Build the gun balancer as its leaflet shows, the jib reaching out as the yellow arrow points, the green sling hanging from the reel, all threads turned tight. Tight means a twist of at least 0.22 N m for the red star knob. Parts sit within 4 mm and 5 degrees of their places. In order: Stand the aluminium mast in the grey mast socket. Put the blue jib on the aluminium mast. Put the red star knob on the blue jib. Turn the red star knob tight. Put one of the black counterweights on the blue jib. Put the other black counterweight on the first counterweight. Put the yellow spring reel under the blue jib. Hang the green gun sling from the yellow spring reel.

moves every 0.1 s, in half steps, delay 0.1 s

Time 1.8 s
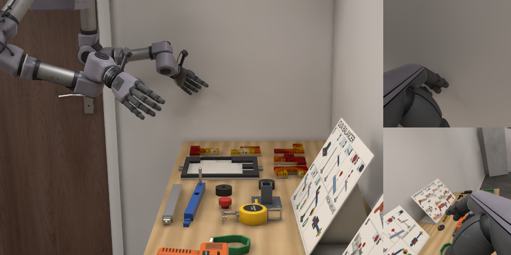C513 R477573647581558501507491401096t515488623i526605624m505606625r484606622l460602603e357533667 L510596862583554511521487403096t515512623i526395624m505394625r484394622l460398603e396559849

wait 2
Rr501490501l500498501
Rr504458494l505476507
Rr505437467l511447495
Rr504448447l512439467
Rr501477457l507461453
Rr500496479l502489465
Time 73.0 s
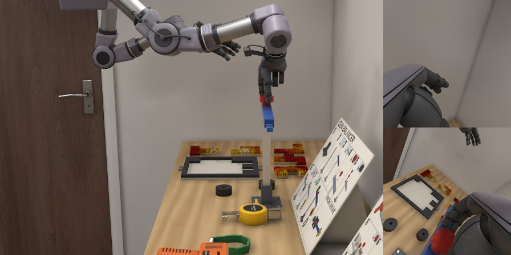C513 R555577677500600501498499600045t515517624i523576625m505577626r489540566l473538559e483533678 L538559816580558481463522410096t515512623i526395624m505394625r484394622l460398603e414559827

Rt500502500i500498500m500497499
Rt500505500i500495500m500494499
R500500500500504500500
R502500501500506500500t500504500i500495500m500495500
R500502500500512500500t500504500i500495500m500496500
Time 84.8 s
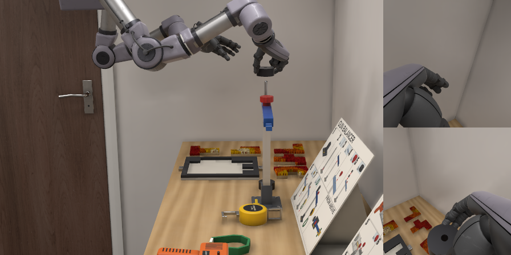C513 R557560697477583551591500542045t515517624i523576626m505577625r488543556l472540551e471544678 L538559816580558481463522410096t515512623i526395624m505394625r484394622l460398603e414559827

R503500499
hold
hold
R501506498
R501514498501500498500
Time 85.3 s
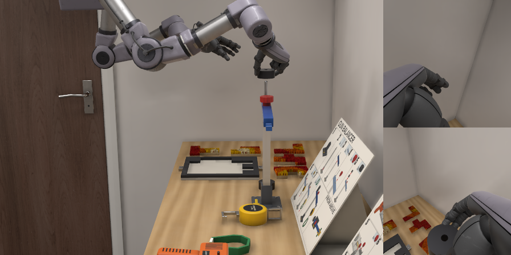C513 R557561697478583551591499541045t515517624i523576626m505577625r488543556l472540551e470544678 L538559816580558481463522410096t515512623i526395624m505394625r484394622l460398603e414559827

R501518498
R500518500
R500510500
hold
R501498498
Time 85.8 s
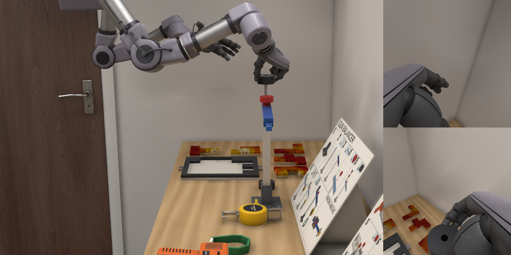C513 R557565697478583551591498541045t515517624i523576626m505577625r488543556l472540551e469545678 L538559816580558481463522410096t515512623i526395624m505394625r484394622l460398603e414559827

hold
R501500498
R501516498
R502532501
R499540502
R500538500
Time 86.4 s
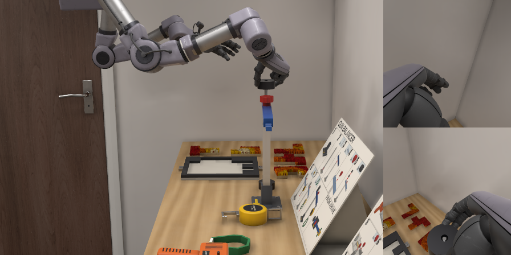C513 R557571697478583551591498541045t515517624i523576626m505577625r488543556l472540551e469545679 L538559816580558481463522410096t515512623i526395624m505394625r484394622l460398603e414559827

R501534498
R503526499
R501520498
R501514498
hold
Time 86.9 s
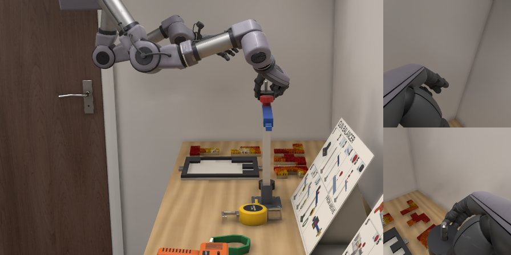C513 R557578697478583551591498541045t516517624i523577626m505577625r488543556l472540551e468546680 L538559816580558481463522410096t515512623i526395624m505394625r484394622l460398603e414559827

Rt504542485i498477494
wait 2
R500504500t501522495i499488498m500489497
Rt501500500i500500501m500499500
Rt500499500i500501500m500501500
hold
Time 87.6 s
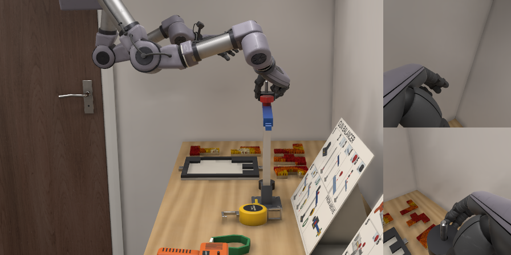C513 R558579697478583551591498541048t517515624i523578626m505578625r488543556l472540551e468546680 L538558816580558481463522410096t515512623i526395624m505394625r484394622l460398603e414558827

Rt499500500i500500499m500501500
R499496497i500501500
R502472492t500496500i500504500m500505500
R508446486t499492500i501508500m500508500r500498505l500499504
R510432483t499491500i501510500m500510500r500499505l501497505
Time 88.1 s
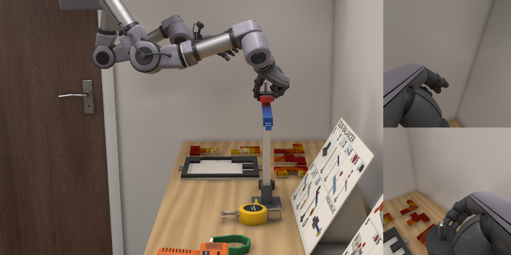C513 R558575696478583551591498541054t516512625i524582626m505581626r488543556l472540551e469545678 L538559816580558481463522410096t515512623i526395624m505394625r484394622l460398603e414559827

R505432484t499492500i501510500m500510500r500499505l501498506
R486430492t500494500i501507500m500508500r500499505l500499505
R464430502500502500500i500503500m500504500r500499505
R434456517500508500500i500500499m500501500r500499504l500500502
R412490527502514501500i500499500m500499500l500500501
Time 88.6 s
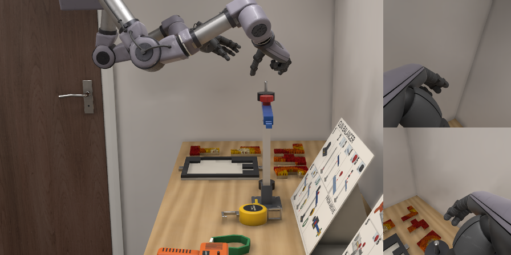C513 R554556694480584551592498540077t515501625i525593626m505594626r489540565l473538558e464546673 L538558816580558481463522410096t515512623i526395624m505394625r484394622l460398603e414558828

R403522534502516501500
R405542535502516501500
R413554532502516501500
R418558528501514503500
R430548524501510503500
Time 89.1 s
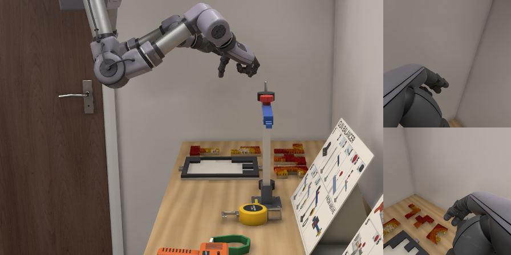C513 R529565703488584553597498525077t515501625i525592626m505593626r489540566l473538559e434557676 L538559816580558481463522410096t515512623i526395624m505394625r484394622l460398603e414558828

R447534520500508500500
R468518511
hold
hold
hold
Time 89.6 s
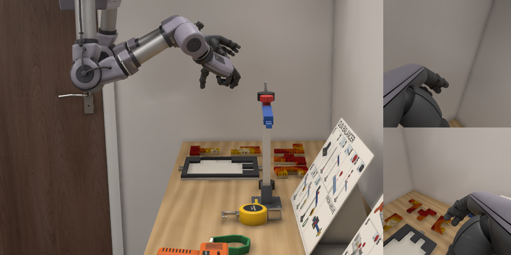C513 R520571706490584554598498520077t515501625i525592626m505593626r489540566l473538559e424558679 L538558816580558481463522410096t515512623i526395624m505394625r484394622l460398603e414559827

R500502500
R500506500 L500504500
R500512500e502512501 L500512500e500512500
R500520500e503524499 L500522500e500524500
R500528500e503534499 L500530500e502534501
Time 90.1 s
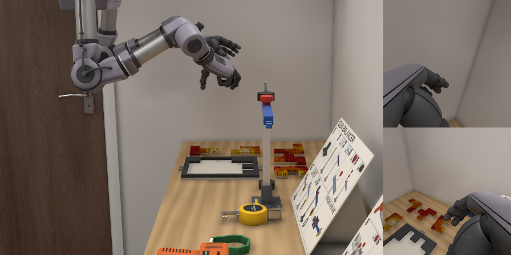C513 R520573706490584554598499520077t515501625i525592626m505593626r489540566l473538559e424561679 L538561816580558481463522410096t515512623i526395624m505394625r484394622l460398603e414561827

R500536500e501538498 L500536500e502538501
R500544500e499542502 L500544500e498542499
R500552500e498542503 L500550500e497542498
R500552500e498542503 L500552500e497542498
R500546500e499542502 L500546500e498542499
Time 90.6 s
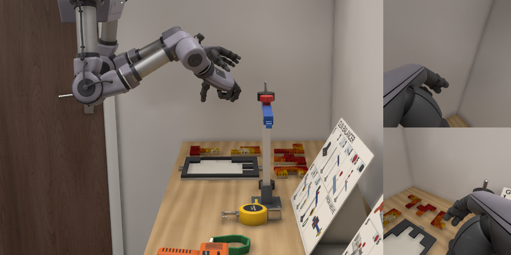C513 R520585706490584554598499520077t515501625i525592626m505593626r489540566l473538559e424572680 L538572816580558481463522410096t515512623i526395624m505394625r484394622l460398603e414572827

R500540500e500542500 L500540500e500542500
R500540500e500542500 L500540500e500542500
R500542500e500542500 L500542500e500542500
R500544500e500542500 L500544500e500542500
R500540500e500540500 L500540500e500540500
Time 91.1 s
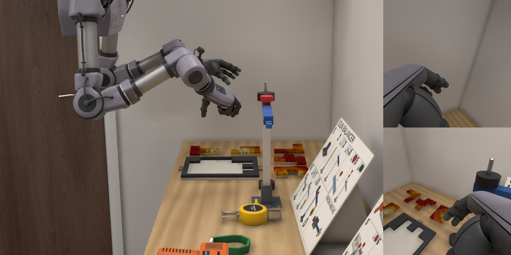C513 R520597706490584554598499520077t515501625i525592626m505593626r489540566l473538559e424583680 L538584816580558481463522410096t515512623i526395624m505394625r484394622l460398603e414583827

R500538500e500540500 L500538500e500540500
R500538500e501540498 L500538500e500540500
R500542500e500540500 L500542500e500540500
R500540500e500540500 L500540500e500540500
R500538500e500542500 L500538500e500542500
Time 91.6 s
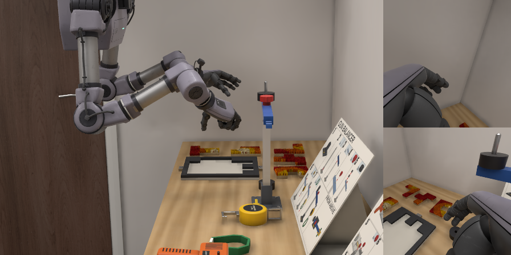C513 R520608706490584554598499520077t515501625i525592626m505593626r489540566l473538559e424594680 L538595816580558481463522410096t515512623i526395624m505394625r484394622l460398603e414594827

R500540500e500542500 L500540500e500542500
R500540500e500542500 L500540500e500542500
R500542500e500542500 L500542500e500542500
R500542500e500542500 L500542500e500542500
R500542500e500542500 L500542500e500542500
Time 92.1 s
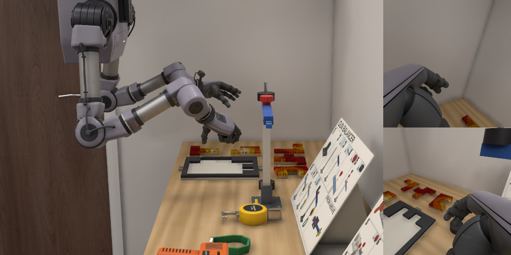C513 R520619706490584554598499520077t515501625i525592626m505593626r489540566l473538559e424605680 L538606816580558481463522410096t515512623i526395624m505394625r484394622l460398603e414605827

R500542500e500542500 L500542500e500542500
R500540500e500540500 L500540500e500540500
R500540500e500540500 L500542500e500540500
R500540500e500540500 L500540500e500540500
R500538500e500540500 L500538500e500540500
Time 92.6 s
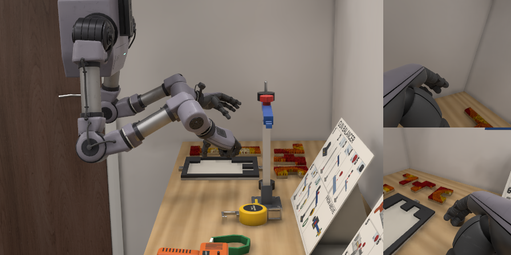C513 R520630706490584554598499520077t515501625i525592626m505593626r489540566l473538559e424617680 L538617816580558481463522410096t515512623i526395624m505394625r484394622l460398603e414617827

R500540500e500540500 L500538500e500540500
R500538500e501542498 L500538500e500542500
R500532500e504540498 L500532500e502542504
R500522500e505534496 L500522500e504534505
R500514500e502520497 L500514500e502520501
